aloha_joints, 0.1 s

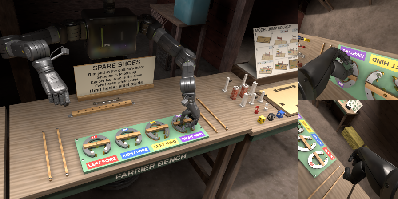R joints 90 66 -72 92 87 -71 6, 524 -357 301, 0 1 -100, 94 35 0, 10, tips 17 29 106, 17 65 108, 7 43 74, -10 40 66, -22 39 59. L joints 66 27 -64 66 50 -91 82, 582 218 78, -24 -29 -93, -60 -71 37, 18, tips 15 -31 124, 23 -63 125, 6 -64 125, -10 -40 66, -22 -40 59. Torso joints 380. Base. Camera 1368 -402 920, -72 37 -59, 40 91 7
[1.153, 0.477, -1.110, 1.143, 0.867, -1.597, 1.426, 0.18, 0.015, -0.031, 0.124, 0.023, -0.063, 0.125, 0.006, -0.064, 0.125, -0.010, -0.040, 0.066, -0.022, -0.040, 0.059, 1.564, 1.153, -1.258, 1.602, 1.520, -1.231, 0.100, 0.10, 0.017, 0.029, 0.106, 0.017, 0.065, 0.108, 0.007, 0.043, 0.074, -0.010, 0.040, 0.066, -0.022, 0.039, 0.059, 0.380, 0.000, 0.000, 0.000]

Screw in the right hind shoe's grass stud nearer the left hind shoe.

[1.149, 0.474, -1.111, 1.140, 0.864, -1.591, 1.427, 0.19, 0.015, -0.030, 0.124, 0.023, -0.062, 0.125, 0.006, -0.064, 0.125, -0.011, -0.040, 0.066, -0.021, -0.040, 0.059, 1.564, 1.153, -1.258, 1.602, 1.520, -1.231, 0.100, 0.10, 0.017, 0.029, 0.106, 0.017, 0.065, 0.108, 0.007, 0.043, 0.074, -0.010, 0.041, 0.066, -0.021, 0.039, 0.059, 0.380, 0.000, 0.000, 0.000]
